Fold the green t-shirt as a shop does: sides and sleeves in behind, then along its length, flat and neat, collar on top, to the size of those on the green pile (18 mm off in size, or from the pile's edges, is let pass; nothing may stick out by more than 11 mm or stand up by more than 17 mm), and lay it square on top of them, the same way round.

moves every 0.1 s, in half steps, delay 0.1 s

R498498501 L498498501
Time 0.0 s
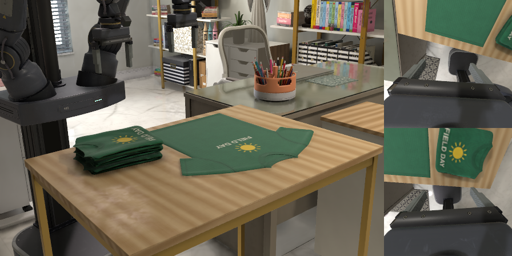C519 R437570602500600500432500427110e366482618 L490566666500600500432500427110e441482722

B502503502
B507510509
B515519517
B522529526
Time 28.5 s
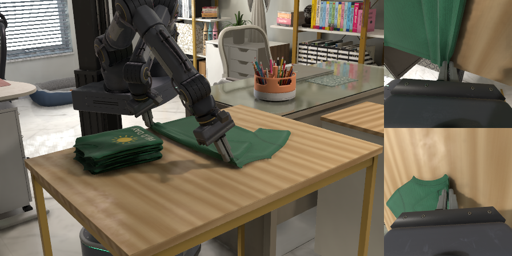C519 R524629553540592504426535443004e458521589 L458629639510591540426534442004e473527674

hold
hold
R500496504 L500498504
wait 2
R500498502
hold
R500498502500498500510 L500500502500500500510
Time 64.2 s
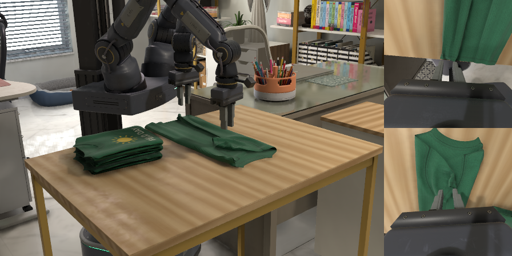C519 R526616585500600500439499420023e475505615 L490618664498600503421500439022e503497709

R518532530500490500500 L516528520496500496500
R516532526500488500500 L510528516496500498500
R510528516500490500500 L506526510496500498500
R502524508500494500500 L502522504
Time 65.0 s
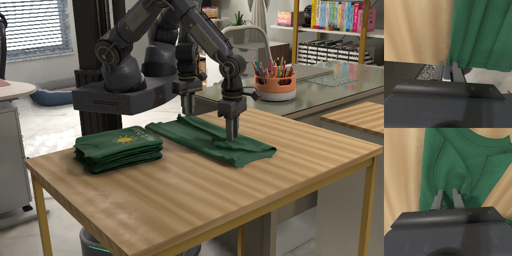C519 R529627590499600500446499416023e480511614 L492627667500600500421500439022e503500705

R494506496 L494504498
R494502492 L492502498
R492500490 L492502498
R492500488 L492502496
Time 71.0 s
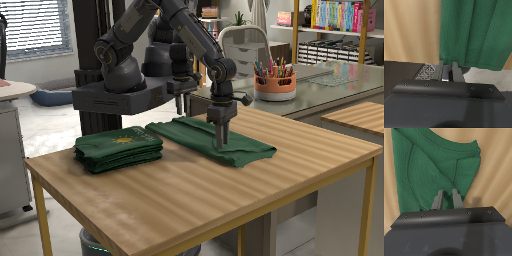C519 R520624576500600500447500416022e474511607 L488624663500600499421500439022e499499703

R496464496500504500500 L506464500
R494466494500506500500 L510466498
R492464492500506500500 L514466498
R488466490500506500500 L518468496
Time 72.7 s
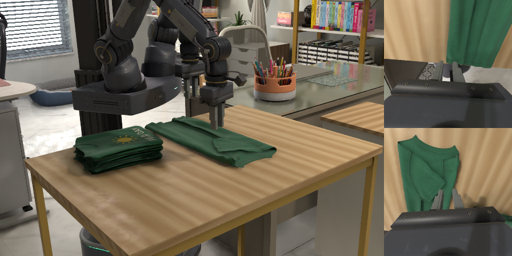C519 R516609570500600500440500420022e466504608 L496609660500600501421500439022e504494714

R510498512500498500500 L502498510500498500500 B501499493
R512500516500496500500 L502498512500496498500 B501499491
R516498518500494500500 L502500514 B502499489
R521498521 L505500518498494500500 B502499488
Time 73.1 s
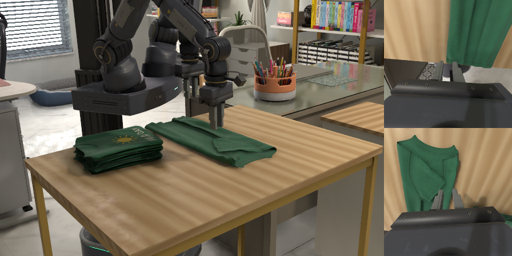C519 R516609569500600500440500420022e466504608 L496609660501600501421501439022e504494713

R523498521500494500500 L507500518 B503499487
R523498525498494500500 L507498520500494500500 B503499485
R526498527498494500500 L505498522500494500500 B503498484
R528498528500494500500 L506498524500492500500 B503498482
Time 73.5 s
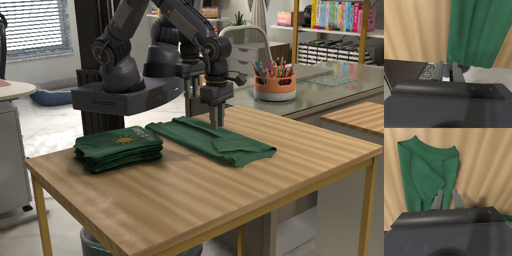C519 R516609569500600500440500420022e465504608 L496610660500600500421500439022e505493712

R530496530500492500500 L506498526500492500500 B503498481
R533498533500492500500 L507500528500492500500 B503498480
R534498535500492498500 L509500527500492500500 B504498480
R534498534500490498500 L507498527500492500500 B504498478
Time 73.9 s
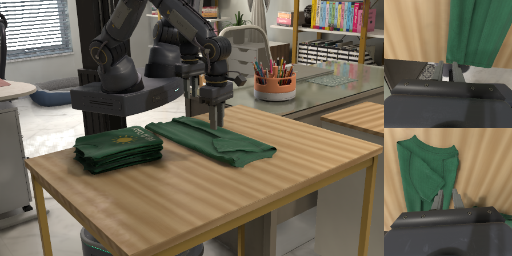C519 R516609570499600500440500420022e464505607 L496609660500600500421500439022e506491710

R537498535500490500500 L508498529500490500500 B504498477
R538498539500490500500 L509498531500490500500 B504498476
R539498538500492500500 L509498531500490500500 B504498476
R540498539500492500500 L510500531500490500500 B504498475
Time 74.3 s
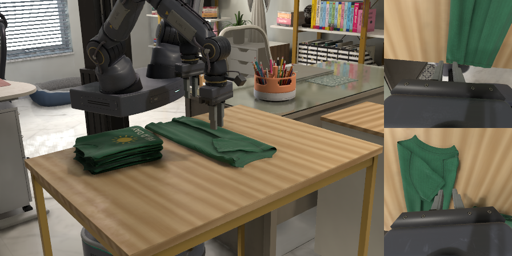C519 R516609569500600500440500420022e463506606 L496609660500600500421500439022e507489707

R539498541500490500500 L509500533500490500500 B505497475
R540498540500488500500 L509500533500490500500 B505497474
R541498539500490500500 L510500533500490500500 B505498474
R542498543500490500500 L509498535500490500500 B504498474
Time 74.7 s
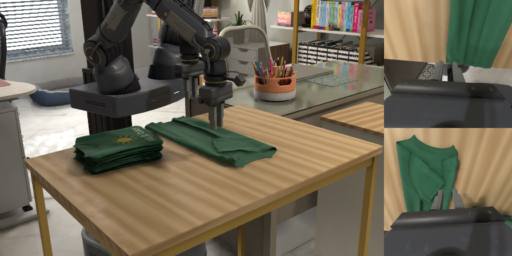C519 R515609569500600500440500420022e461507605 L496609659500600500421500439022e508487704

R541498540499490498500 L509498533500490500500 B504498475
R541498538499490498500 L509498531500490500500 B504497475
R540498538500490500500 L510500530500490500500 B505497475
R541498539500490500500 L509500531499492498500 B505497476
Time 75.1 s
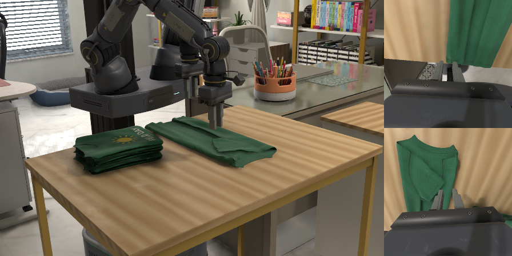C519 R515609569500600500440500420022e459508604 L496609660500600500421500439022e510485701

R537500537500490500500 L509500529499492498500 B504498476
R535500536500492500500 L509498529500492500500 B504498477
R536498535500492500500 L508498529500490500500 B504498478
R536498533500492500500 L507500527500492500500 B504498479
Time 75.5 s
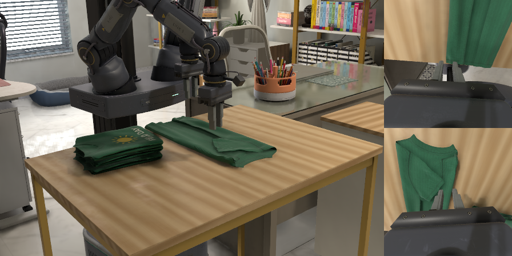C519 R515609569500600500439500421022e458509604 L496609660500600500420500439022e510484699

R532498532500492500500 L507500525500492500500 B503498480
R529496529500492500500 L507498523502492499500 B503498481
R527498529500492500500 L506498522500492500500 B503498482
R526500525500494500500 L505500520500494500500 B503498484
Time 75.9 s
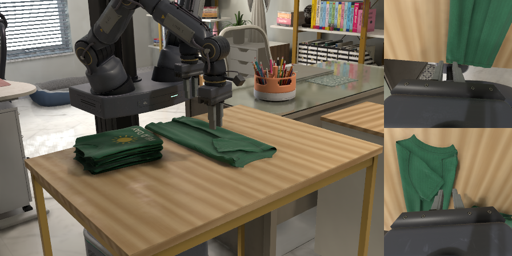C519 R515609569499600500440500420022e457510604 L496609660500600500421501439022e510483696

R523500522499496498500 L506500520500494500500 B503499486
R522498520499494498500 L505498518 B503499486
R519498519 L504498516500496500500 B502499488
R516498516500496500500 L503500514500496500500 B501499489
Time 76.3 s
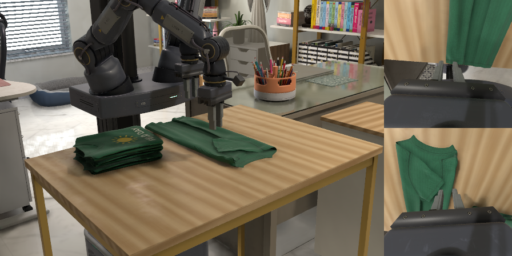C519 R515609569500600500439500420022e456511604 L496609660500600500420500440022e511482694

R511498515500496500500 L501500511500496500500 B501499491
R509498511 L501498509 B502499493
R510498508500498500500 L501498506500498500500 B501499495
L501500506 B501500497
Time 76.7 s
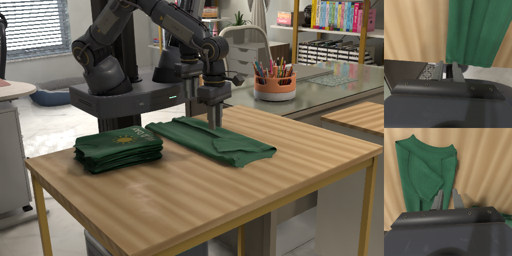C519 R515609569500600500439500421022e456512603 L496609659500600500420500440022e511482693

R500498504
hold
hold
hold
R498498501500498500500 L502498496500502500500
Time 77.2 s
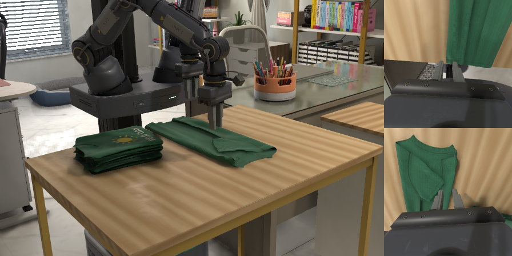C519 R515609569500600500439500421022e456512603 L496609660500600500420500440022e511482693

R499498498500496500500 L509496492500506500500
R501498497500492500500 L515494486500510500500
R501500497500490500500 L519494481500512500500
R500500496500486500500 L524494474500516500500
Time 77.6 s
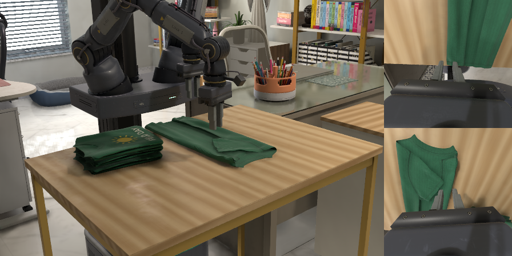C519 R515609568500600500443500418022e456513603 L499609657500600500417500445022e514482693

R501498495500484500500 L528492469500520500500
R502498492500482500500 L532492464499522498500
R504500491500480500500 L538492458499526498500
R503500489500478500500 L541492452500528500500
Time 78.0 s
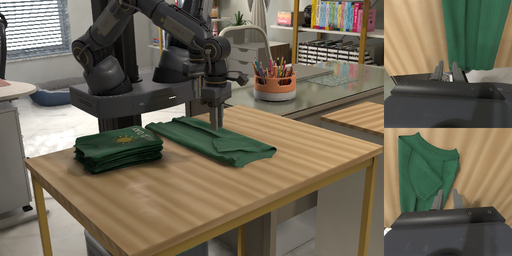C519 R516609566500600500454500411022e456514601 L506607649500600500409500459022e518484692

R504498491499476498503 L541492452500528500503
R504498491499476498500 L543494451500530500500
R502500492500476500500 L541496452500530500500
R504502491500476500500 L540496450499530498500
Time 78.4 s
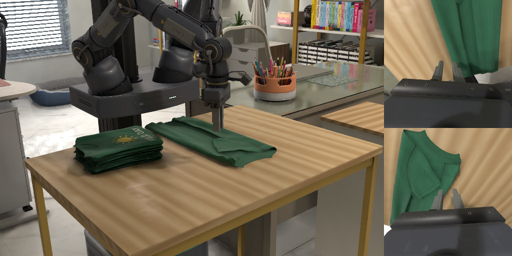C519 R517609564500600500468500405025e456516600 L514606640500600500403500476024e523487690

R504502491500476500500 L542496449499530498500
R504500491500476500500 L538496451500528500500
R504498491500476500500 L538498451500528500500
R505500492500476500500 L539498449499530498500
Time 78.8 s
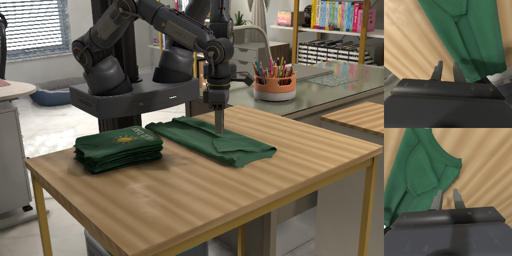C519 R518610562500600500486500401025e456518598 L523606629500600501400500497025e528491685

R505502492500476500500 L539498449499530498500
R504502491500476500500 L539498449498530501500
R504500491499476498500 L537500450498530501500
R506502494499474498500 L538502451500528500500
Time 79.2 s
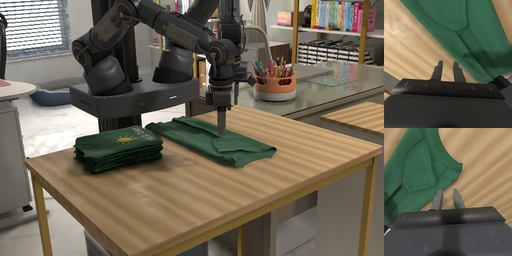C519 R519610560500600500503500400025e456521597 L531606618499600500402499519025e533497680

R506506494500474500503 L537506450499528498503
R505510492500474500500 L535510449499530498500
R505510492500474500500 L534514447499530498500
R504512495500476500500 L534518447500528500500
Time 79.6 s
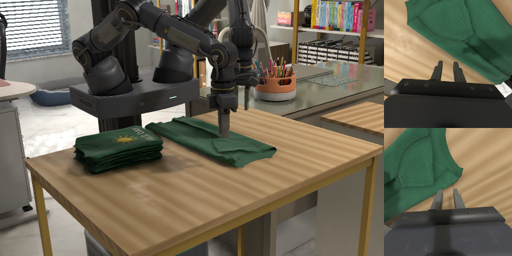C519 R521612558500600500522500402026e457524595 L539607607500600500408500540029e537505674

R506514494500476500500 L534520447500528500500
R506516494500474500500 L531524446499530498500
R506518494500474500500 L531526446499530498500
R506518494500476500500 L530528449500528500500
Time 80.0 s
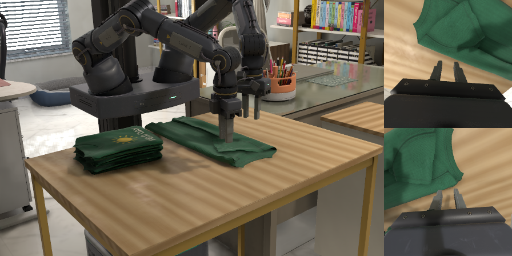C519 R522616557500600501541501409028e459529594 L547613594500600500420500560028e540518664

R506516494499476498500 L527528451498526501500
R504516495499480498500 L521526457497522499500
R502514496500482500500 L520522463499520498500
R502512499500484500500 L515520467499518498500
